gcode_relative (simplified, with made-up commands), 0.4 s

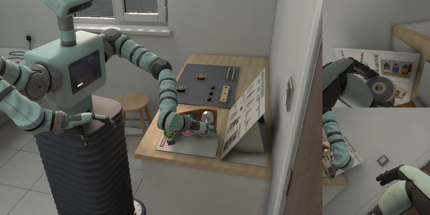R 397 -304 339, 35 36 -87, 61 61 50, 81, tips 13 -10 103, 18 89 104, 3 90 105. L 573 104 147, -11 76 -64, -97 -23 -11, 51, tips 13 -12 105, 17 -78 107, 4 -74 105. Base. Camera 954 -872 875, -44 74 -51, 87 48 -5

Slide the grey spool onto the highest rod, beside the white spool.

T2 G91 G1 X-5.4 Y28.9 Z-18.8 A0.8 B0.1 C0.3 S35.7
